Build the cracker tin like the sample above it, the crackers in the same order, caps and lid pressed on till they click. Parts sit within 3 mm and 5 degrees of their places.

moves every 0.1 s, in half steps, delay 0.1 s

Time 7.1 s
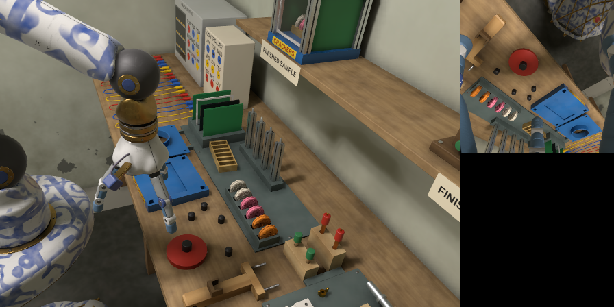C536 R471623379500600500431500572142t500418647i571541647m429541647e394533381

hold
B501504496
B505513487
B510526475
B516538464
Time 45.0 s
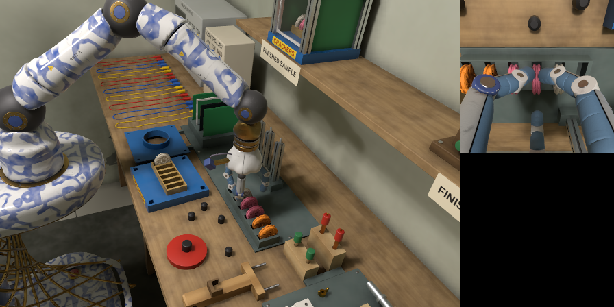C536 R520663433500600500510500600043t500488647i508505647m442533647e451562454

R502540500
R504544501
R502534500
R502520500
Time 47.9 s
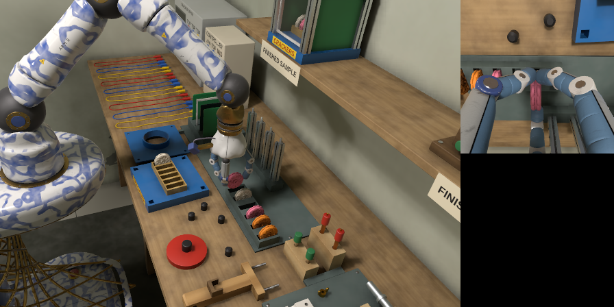C536 R507657440501600500509500600032t500491647i506503646m451528648e440552458

R409494549500498502500
R410494547500498502500
R410494547500496502500
R410494547
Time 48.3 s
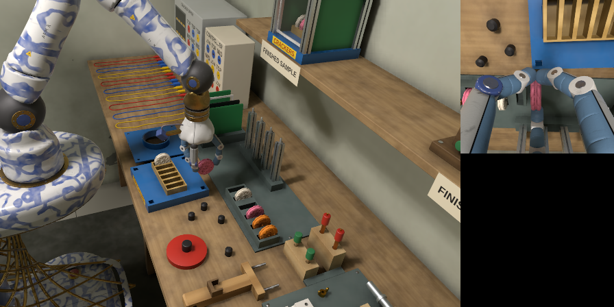C536 R487655451501600500507500600032t500491647i506503646m451528648e423542460

R410496546502498502500
R414508544
R423518540500498502500
R449530528
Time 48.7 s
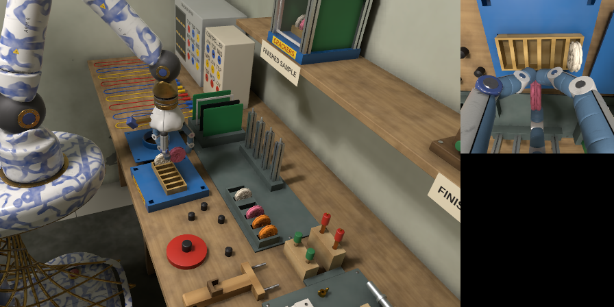C536 R468655461501600501506499600032t500491647i506503646m451528648e409536456

R473536512500498502500
R489524504
R498508502
hold
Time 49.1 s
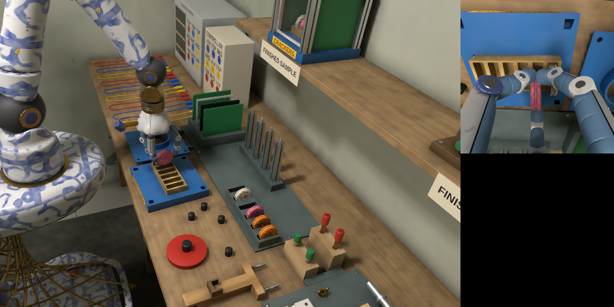C536 R460662465500600500504500600032t500491647i506503646m451528648e408536457

hold
hold
R498502500
R498504500500498498500
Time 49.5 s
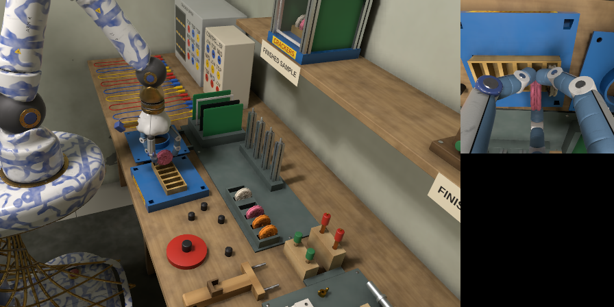C536 R460662465500600500504500600032t500491647i506503646m451528648e409537457

R498508500
R498510500498498498500
R500512502
R500514502
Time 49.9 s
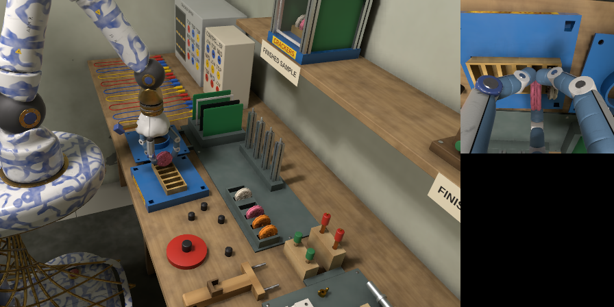C536 R460663465501600500503500600032t500491647i506503646m451528648e409537458

R500516500
R500516498
R500516500
R500516500
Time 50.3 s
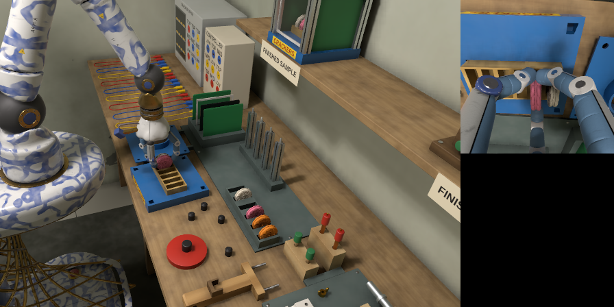C536 R460667465502600499503501600032t500491647i506503646m451528648e412538460

hold
R500502500
hold
hold
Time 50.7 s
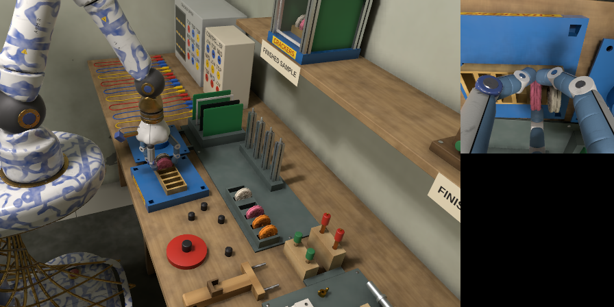C536 R460669465502600499503501600032t500491647i506503645m451528648e414539461

hold
hold
Rt500499500i500500499m498501500
Rt500498500i502501500m495503500
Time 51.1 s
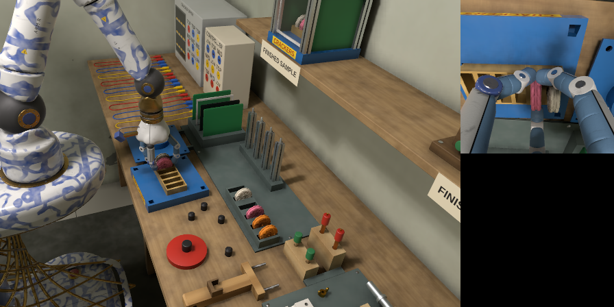C536 R460669465502600499503501600032t500491647i506503645m451528648e413539461

hold
Ri502501500m495503499
Ri501501501m495503499
Rm495503499
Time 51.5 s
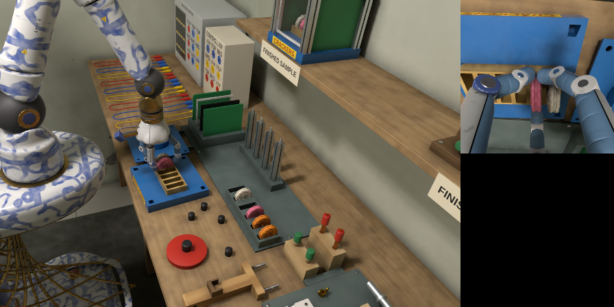C536 R460669465502600499503501600039t500489647i508504645m446531648e414539461

hold
hold
hold
hold
R498482500
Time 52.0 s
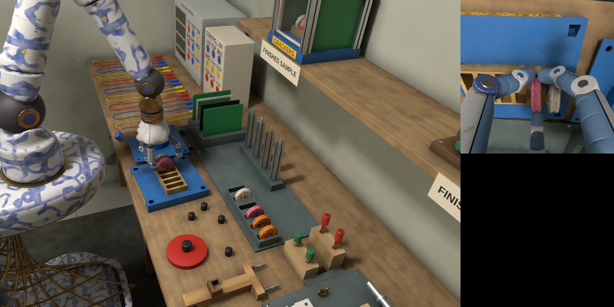C536 R460669465502600499503501600043t500489647i508505646m442533647e414539461

R498464498
R501454496
R508452493
R527462481
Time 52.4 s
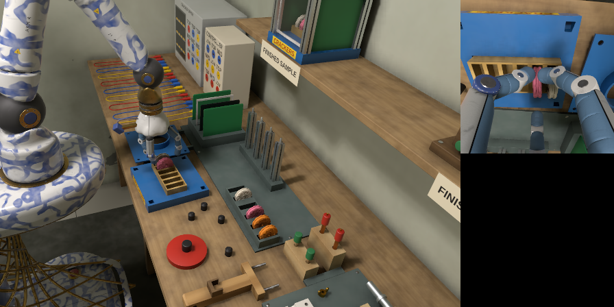C536 R460661465502600500503500600043t500489647i508505646m442533647e408536457

R549480466e515506507
R570494452500502500500e542516522
R580502444500504500500
R585504439
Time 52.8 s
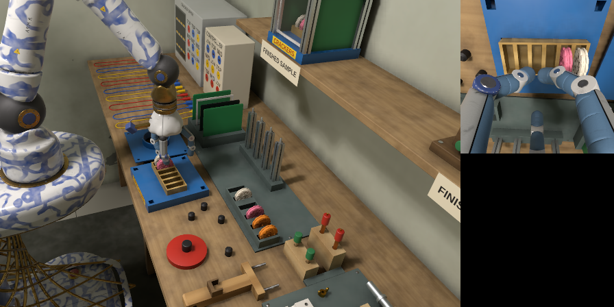C536 R472657456501600500504500600043t500489647i508505646m442533647e411537457

R588504438500502500500
R588504438500504500500
R588504438
R585504439500502500500
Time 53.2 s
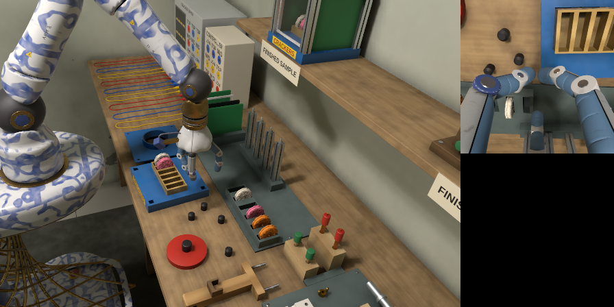C536 R491658442500600500506500600043t500489647i508505646m442533647e427544458

R585504439500504500500e570546489
R588504438e569552485
R588504438500502498500
R585506439500504498500
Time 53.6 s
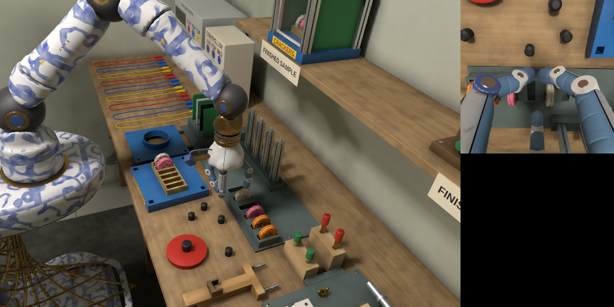C536 R510659428499600500508500600043t500489647i508505646m442533647e443555455

R580508444
R561516458498502498500
R539520472
R521514488
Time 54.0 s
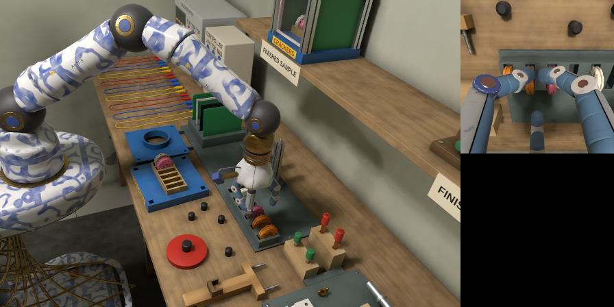C536 R525662417499600500510500600043t500489647i508505646m442533647e456567447

hold
hold
hold
R500520500
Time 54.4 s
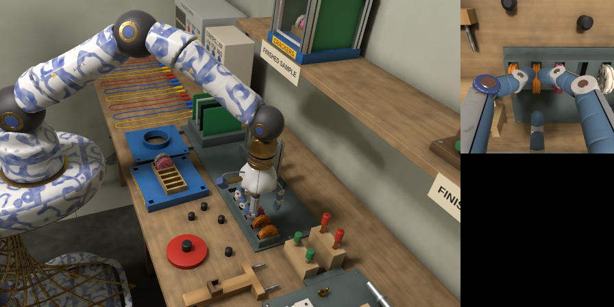C536 R527663417500600500510500600043t500489647i508505646m442533647e458570446

R500540500
R502544500
R504534501
R502520500
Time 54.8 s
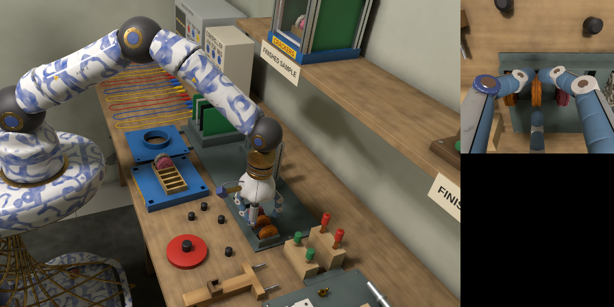C536 R527671417500600500510500599043t500489647i508505646m442533647e460572445

hold
hold
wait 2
Rt500503500i497498499m505497501
hold
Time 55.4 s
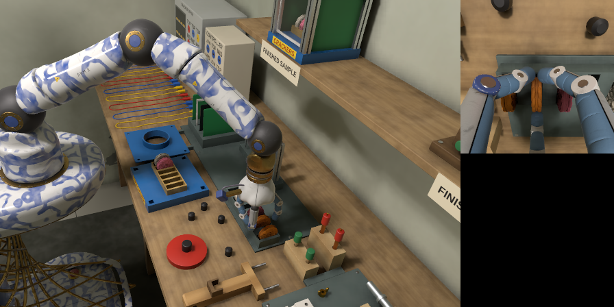C536 R528672417500600500510500599042t500489647i508505646m442533647e460574445

Rm505497501
Rm505497501
Rm505497501
Rm505497500
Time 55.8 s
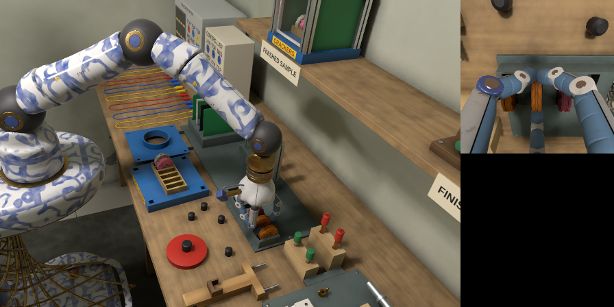C536 R528672417500600500510500599035t500491647i506504646m448530648e460574445

Rm505497500
Rm505497500
Rm505497500
Ri498500499
Ri496500498
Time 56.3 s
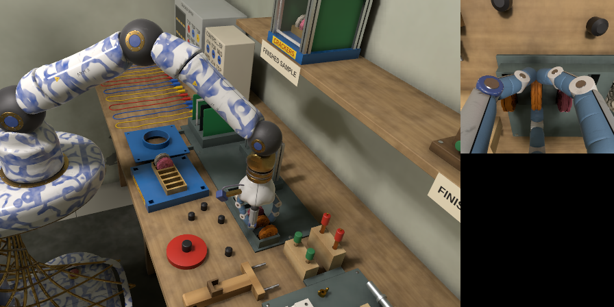C536 R528672417500600500510500599032t500491647i507503646m452528648e460574445

Rt500503499i495499498
R500496500t500504498
R500480500t500502499i495500498
R500462502t500501499e492486507
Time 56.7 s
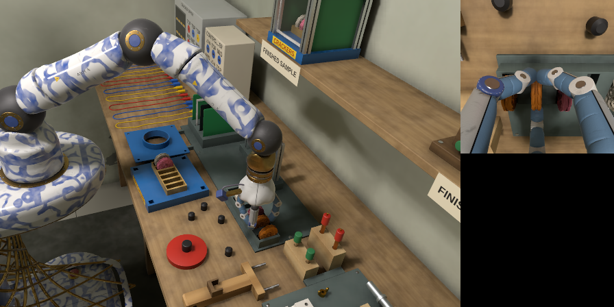C536 R528672417500600500510500599031t500492647i506504646m452528648e460574445

R493448505e485478511
R486444509
R464450523
R443462536500498502500
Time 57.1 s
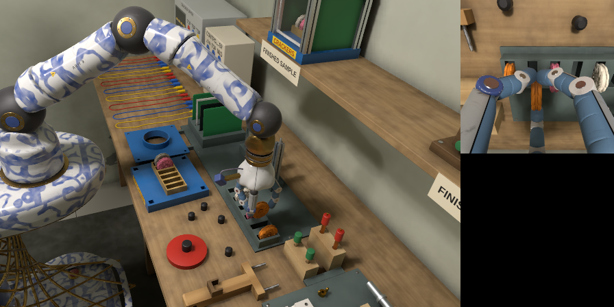C536 R525660418500600500510500600032t500491647i506504646m451528648e457568447

R428478547
R420490554500498500500
R416494555502498500500
R414496555502498502500
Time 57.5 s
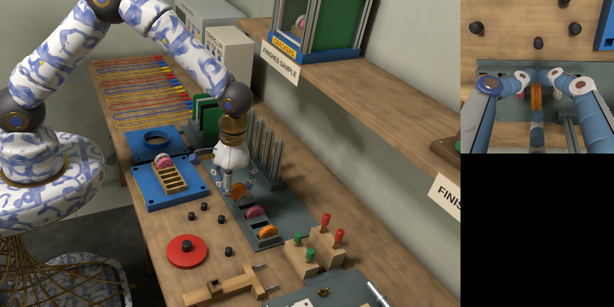C536 R509656429501600500508500600032t500491647i506504646m451528648e444555453

R416496557500498502500e436458523
R414494557500498502500e432460520
R416494555500498502500
R416496555500498502500
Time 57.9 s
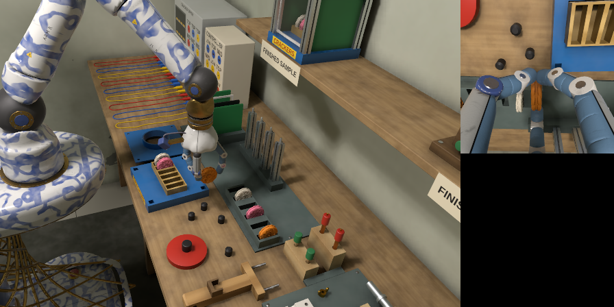C536 R490655442501600500507500600032t500491647i506504646m451528648e429545458

R414496557
R416498555502498502500
R423508552
R432518546500498502500
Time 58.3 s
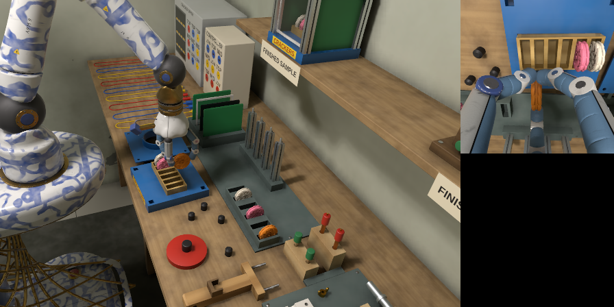C536 R472655454501600500505500600032t500491647i506504646m451528648e413537456

R452530532500498502500
R474536517
R490524506
hold
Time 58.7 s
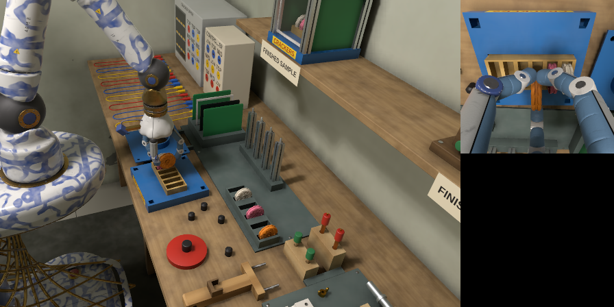C536 R463661460500600500505500600032t500491647i506504646m451528648e409537456

hold
hold
R500504500500500498500
R500508500499500496500
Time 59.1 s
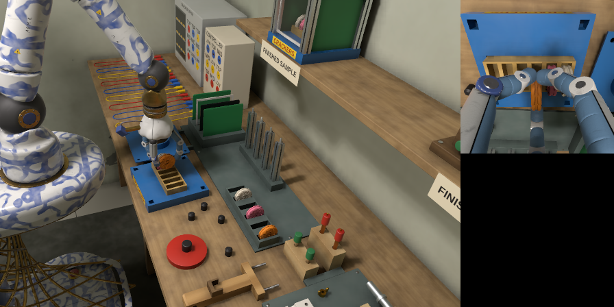C536 R462662460500600500505500600032t500491647i506504646m451528648e410537457

R500510500
R500514500
R500518500
R500518500
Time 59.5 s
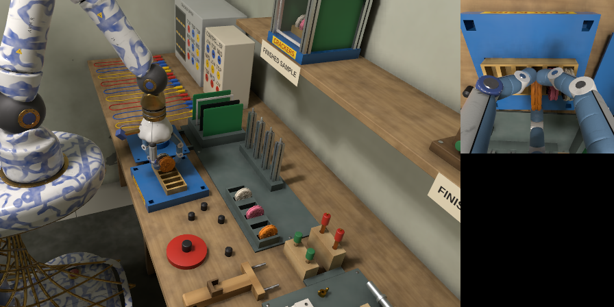C536 R462665460502600500505500600032t500491647i506504646m451528648e411537458

R498520500
R500520500
R500512500
hold
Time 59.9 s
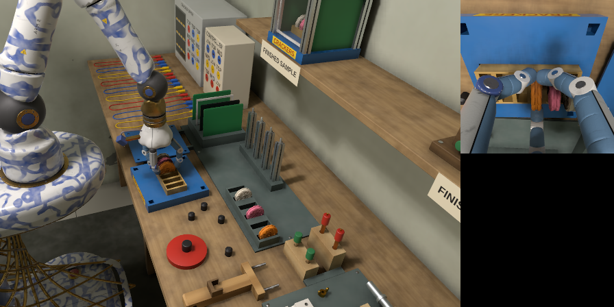C536 R462669460502600499505501600032t500491647i506504646m451528648e415539460

hold
hold
Rt500497500i502501500m495503500
R500500500
Rm495503499
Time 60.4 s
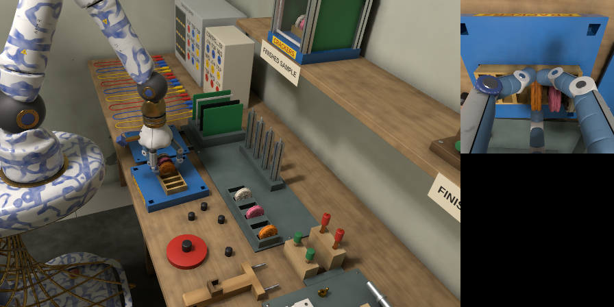C536 R462669460502600499505500600035t500490647i506504646m449529648e415539460

Ri502501500m495503499
Ri501500501m495503499
Ri501500501
hold
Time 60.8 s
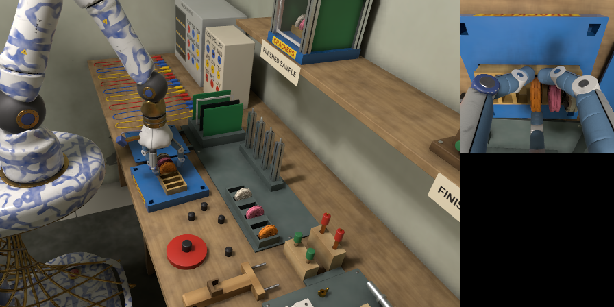C536 R462669460502600500505500600042t500488647i508505646m443532647e415539460

hold
hold
R498482500
R498464500
R500454498
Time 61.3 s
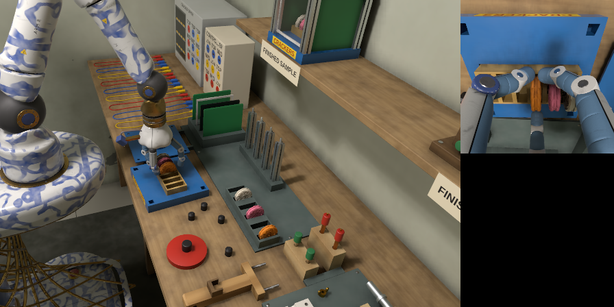C536 R462668460502600500505500600043t500488647i509505647m442533647e414539460

R507452495
R529462490
R551478483e521508515
R575494476500502502500e548522531
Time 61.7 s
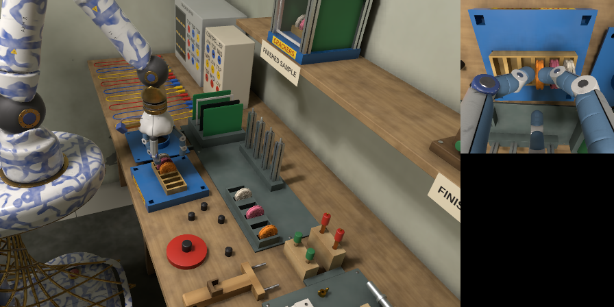C536 R465658459502600500505500600043t500488647i509505647m442533647e408536455

R591504469500504502500
R598506464
R598506464500502500500
R600506465500504498500
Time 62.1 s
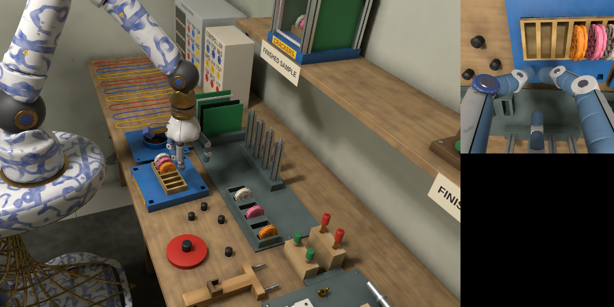C536 R483658452500600500506500600043t500488647i509505647m442533647e422542461

R600506467500504498500
R595506468
R589510469500502498500
R566516478
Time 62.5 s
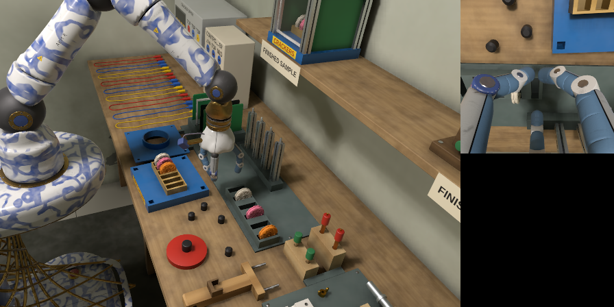C536 R505659445500600500508500600043t500488647i509505647m442533647e439553461

R544522485500502498500
R522514493
R507504497
hold
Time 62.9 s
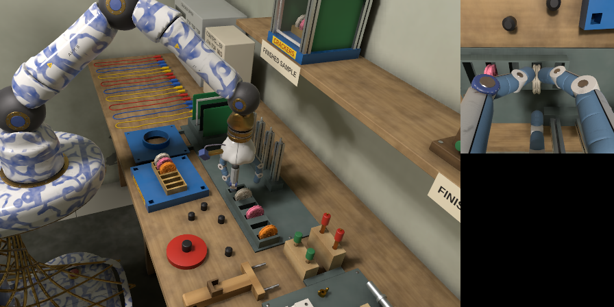C536 R516663441500600500510500600043t500488647i509505647m442533647e448560459

R500500502500500500500
hold
R500500500
R500502500e501502506
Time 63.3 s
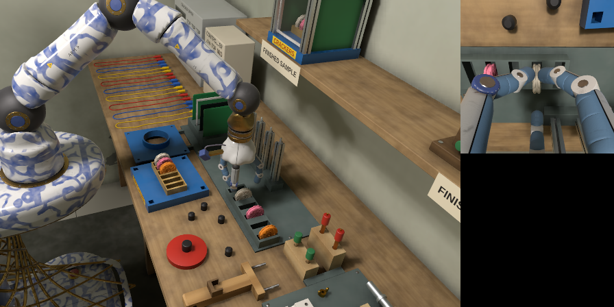C536 R516663441500600500510500600043t500488647i509505647m442533647e448560459

R500512500e505508507
R500524500e509512504
R500532498
R500534500
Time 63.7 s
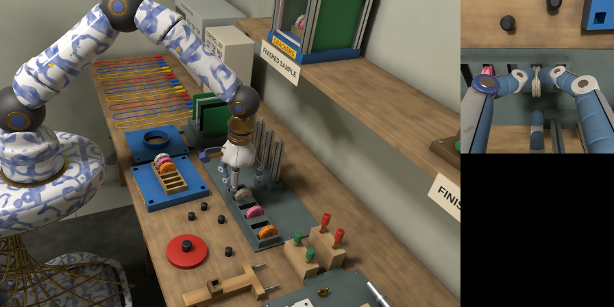C536 R516666441500600500510500600043t500488647i509505647m442533647e449562460

R502528502
R503520503
R502510500
hold
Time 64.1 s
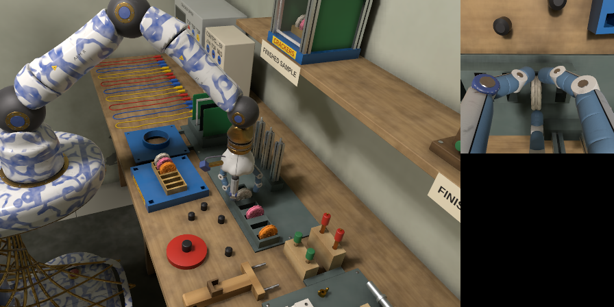C536 R516672441500600500510500600043t500488647i509505647m442533647e451565460

R500500500
hold
Rt500503500i497498499m504498501
Rm505497501
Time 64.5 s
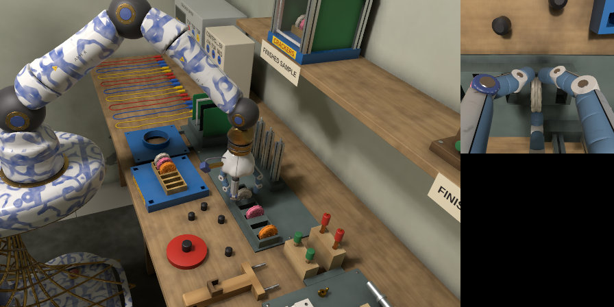C536 R517673441500600500510500600043t500488647i508505647m442533647e452565460

Rt500503500m505497501
Rm505497501
Rm505497501
Rm505497500
